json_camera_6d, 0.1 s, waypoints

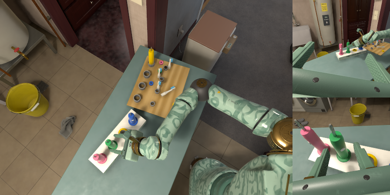R -128 190 793, -79 7 61, 20 -91 35, 51. L 39 515 415, -51 -77 39, 84 -35 41, 110. Base. Camera 1781, -3 -36 -93
{"right": {"position": [-0.128, 0.190, 0.793], "rotation": [-0.586, -0.399, -0.705, 0.198, -0.914, 0.353], "gripper": 0.051}, "left": {"position": [0.039, 0.515, 0.415], "rotation": [0.177, -0.532, -0.828, 0.844, -0.351, 0.405], "gripper": 0.110}, "base": [0.000, 0.000, 0.000]}

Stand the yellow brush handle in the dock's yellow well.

{"right": {"position": [-0.062, 0.160, 0.795], "rotation": [-0.586, -0.389, -0.711, 0.190, -0.919, 0.347], "gripper": 0.051}, "left": {"position": [0.039, 0.515, 0.415], "rotation": [0.177, -0.532, -0.828, 0.844, -0.351, 0.406], "gripper": 0.110}, "base": [0.000, 0.001, 0.000]}
